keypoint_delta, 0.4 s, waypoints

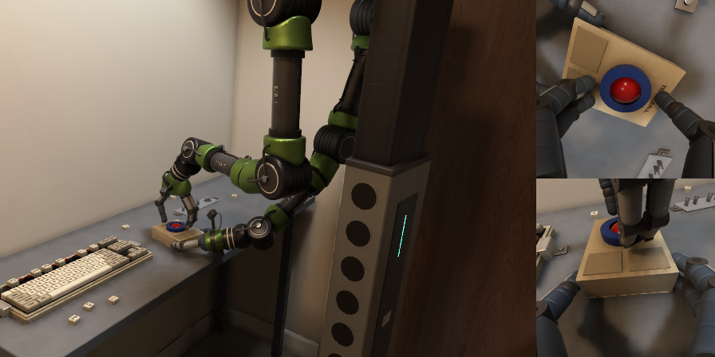R -181 593 1223, -71 34 62, 66 0 75, 89, tips 0 -52 145, 12 54 147, -12 54 147. L -231 555 1268, 2 100 -1, -93 2 37, 66, tips 0 42 145, 12 -42 146, -12 -42 146. Base. Camera 1417, 3 30 95, 100 -8 0

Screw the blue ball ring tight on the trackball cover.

R500500500510500512490500489t500533495i500472498m500472498 L500499498500500425497501579t500502501i500499500m500499500 B500500500
